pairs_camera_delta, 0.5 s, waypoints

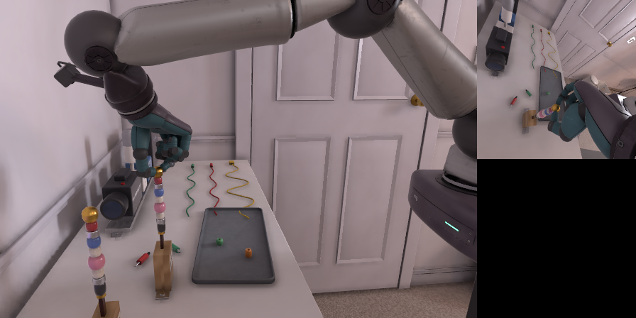R -136 29 557, -1 96 28, 42 -25 87, 8, tips 18 31 107, 18 62 108, 7 45 63, -11 43 56, -22 42 51. Base. Camera 401, 0 -96 -28

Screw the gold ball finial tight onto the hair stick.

position x=+0 y=+0 z=+2 rotation rx=+0.2 ry=-25.0 rz=-7.6 grip=+8 thumb thumb_x=-1 thumb_y=-5 thumb_z=+0 index index_x=-1 index_y=+6 index_z=-1 middle middle_x=+0 middle_y=-1 middle_z=+9 ring ring_x=+0 ring_y=-3 ring_z=+6 little little_x=+1 little_y=-3 little_z=+5 | base forward=+0 left=+0 turn_left=+0.0
